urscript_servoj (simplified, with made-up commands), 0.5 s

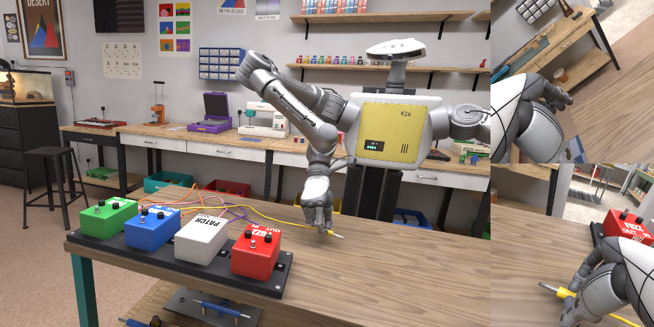R joints 100 64 -112 119 -135 49 -56, 589 -181 29, 9 30 -95, 96 -29 0, 0, tips 18 39 123, 19 62 124, 7 48 68, -11 45 61. L joints 45 77 -8 128 76 -99 51, 559 377 286, 0 0 -100, -100 0 0, 104, tips 9 10 133, 25 -112 135, 6 -113 135, -11 -113 131. Torso joints 664. Base. Camera 1285 -189 382, -92 -30 -26, -32 95 5
right: servoj([1.7512, 1.1097, -1.9608, 2.0764, -2.3634, 0.8504, -0.9800])
right: rq_move(255)
right: set_thumb([0.018, 0.039, 0.123])
right: set_index([0.019, 0.062, 0.124])
right: set_middle([0.007, 0.048, 0.068])
right: set_ring([-0.011, 0.045, 0.061])
left: servoj([0.7838, 1.3358, -0.1410, 2.2261, 1.3186, -1.7290, 0.8834])
left: rq_move(0)
left: set_thumb([0.009, 0.010, 0.133])
left: set_index([0.025, -0.112, 0.135])
left: set_middle([0.006, -0.113, 0.135])
left: set_ring([-0.011, -0.113, 0.131])
set_torso([0.664])
set_base([0.000, 0.000, 0.0000])

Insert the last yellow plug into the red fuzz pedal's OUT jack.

right: servoj([1.8212, 1.0948, -1.9359, 2.0917, -2.2576, 1.1483, -0.7591])
right: set_thumb([0.021, 0.063, 0.112])
right: set_index([0.023, 0.041, 0.112])
right: set_ring([-0.011, 0.047, 0.060])
left: servoj([0.7826, 1.3350, -0.1419, 2.2255, 1.3167, -1.7278, 0.8827])
set_base([0.000, 0.000, 0.0002])
